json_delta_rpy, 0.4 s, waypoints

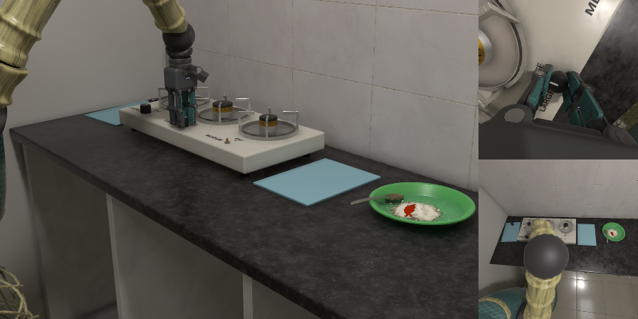R 664 -165 97, -1 0 -100, -99 -11 1, 30. Base. Camera -346 -1612 597, 61 72 -34, 76 -65 -2

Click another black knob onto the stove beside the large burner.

{"arm": {"position": {"x": 0.2, "y": -0.2, "z": 1.7}, "rotation": {"roll": 0.0, "pitch": -0.1, "yaw": 0.0}, "grip": 0.40}}
